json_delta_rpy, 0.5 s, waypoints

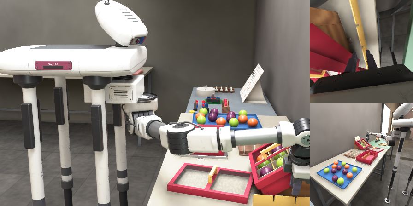R 782 -287 933, 1 35 -94, -2 -94 -35, 27. Base. Camera 493 -1426 1481, -13 96 -24, 99 13 -1

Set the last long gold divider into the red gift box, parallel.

{"arm": {"position": {"x": -5.6, "y": 11.0, "z": -46.9}}, "base": {"forward": -0.1, "left": 0.0, "turn_left": 0.0}}
